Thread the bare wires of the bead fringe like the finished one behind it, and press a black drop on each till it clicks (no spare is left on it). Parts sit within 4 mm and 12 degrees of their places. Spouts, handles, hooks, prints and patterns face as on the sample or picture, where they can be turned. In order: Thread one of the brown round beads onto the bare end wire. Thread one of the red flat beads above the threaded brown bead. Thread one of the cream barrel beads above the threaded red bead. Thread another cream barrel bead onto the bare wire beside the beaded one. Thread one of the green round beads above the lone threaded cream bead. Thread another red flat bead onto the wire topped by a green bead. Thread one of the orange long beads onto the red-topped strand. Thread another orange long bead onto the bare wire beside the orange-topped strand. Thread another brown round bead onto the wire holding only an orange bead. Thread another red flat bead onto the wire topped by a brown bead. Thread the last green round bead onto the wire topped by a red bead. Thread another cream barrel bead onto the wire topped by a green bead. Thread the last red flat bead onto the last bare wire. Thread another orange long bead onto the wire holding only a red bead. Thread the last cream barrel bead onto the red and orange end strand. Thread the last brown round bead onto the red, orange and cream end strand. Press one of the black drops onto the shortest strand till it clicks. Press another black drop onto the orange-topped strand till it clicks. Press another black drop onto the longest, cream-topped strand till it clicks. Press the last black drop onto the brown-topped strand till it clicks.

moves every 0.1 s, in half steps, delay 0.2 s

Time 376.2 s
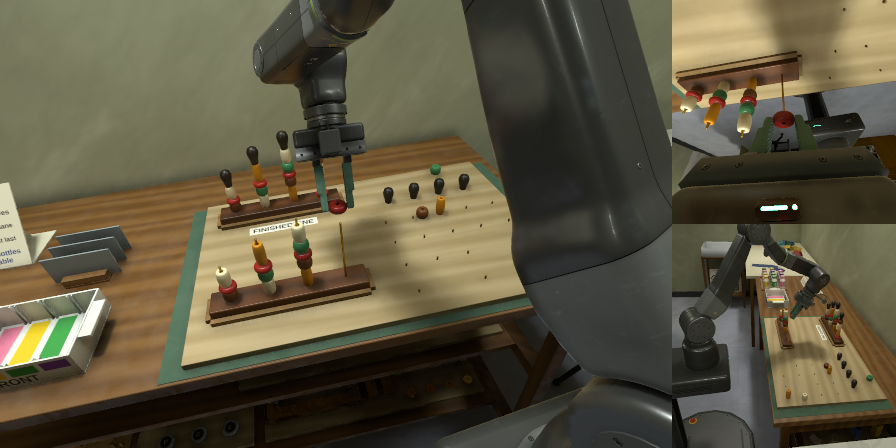C538 R492589373505587450599500511031e518485331

R503506479
R504508489
R503512495
R502520498
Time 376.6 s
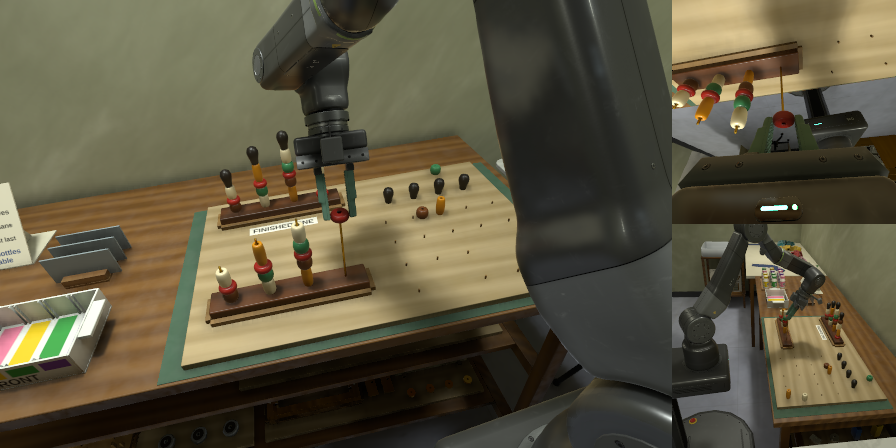C538 R493590367505587451599500511031e519483328

R500530500
R502550500
R502568498
R502576498
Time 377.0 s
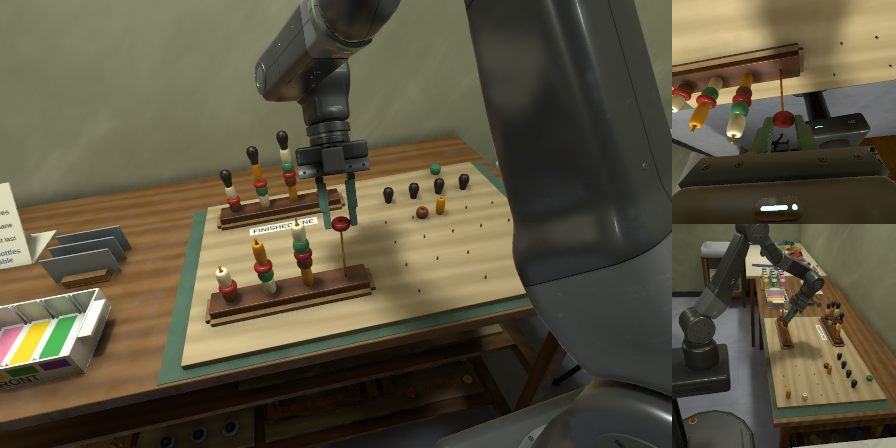C538 R493594367506587450599500511031e518484330

R502578498
R502578500
R502572500
R502548498
